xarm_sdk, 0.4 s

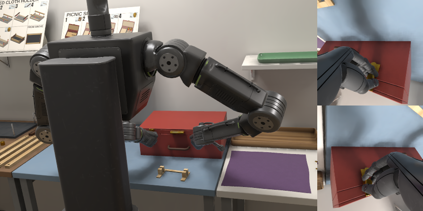R 418 -227 907, 98 -19 -4, 11 70 -71, 5, tips 12 31 104, 21 46 104, 4 50 105, -8 36 47, -18 35 42. L 414 24 906, 97 25 -6, -14 71 69, 3, tips 12 -30 104, 20 -43 105, 5 -48 105, -9 -36 47, -18 -35 43. Base. Camera -895 -493 1468, 90 32 -29, 31 -95 -8
right.set_servo_cartesian([418.4, -226.7, 907.2, -93.5, 44.9, -103.7])
right.set_gripper_position(50)
right.move_thumb(11.8, 30.5, 104.0)
right.move_index(20.9, 46.1, 104.4)
right.move_middle(3.6, 49.6, 104.8)
right.move_ring(-8.2, 36.2, 47.1)
right.move_little(-18.4, 34.8, 42.4)
left.set_servo_cartesian([414.3, 24.2, 906.1, 94.6, 45.8, 107.6])
left.set_gripper_position(34)
left.move_thumb(12.3, -29.7, 103.9)
left.move_index(19.6, -43.5, 104.9)
left.move_middle(5.2, -47.6, 104.5)
left.move_ring(-8.6, -36.4, 47.2)
left.move_little(-18.2, -34.8, 42.9)
base.move(0.0, 0.0, 0.0)

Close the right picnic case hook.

right.set_servo_cartesian([417.3, -223.5, 906.1, -92.3, 42.9, -102.3])
right.set_gripper_position(0)
right.move_thumb(16.4, 49.4, 96.0)
right.move_index(17.7, 37.7, 101.3)
right.move_middle(4.6, 40.6, 99.8)
right.move_ring(-8.2, 36.3, 47.0)
right.move_little(-18.2, 34.8, 42.3)
left.set_servo_cartesian([412.3, 22.2, 905.5, 94.7, 45.9, 107.5])
left.set_gripper_position(0)
left.move_thumb(11.3, -47.7, 95.9)
left.move_index(19.6, -41.5, 103.9)
left.move_middle(4.2, -34.6, 96.6)
left.move_ring(-8.7, -36.6, 47.1)
left.move_little(-17.8, -34.3, 43.2)
base.move(0.1, 0.2, 0.0)
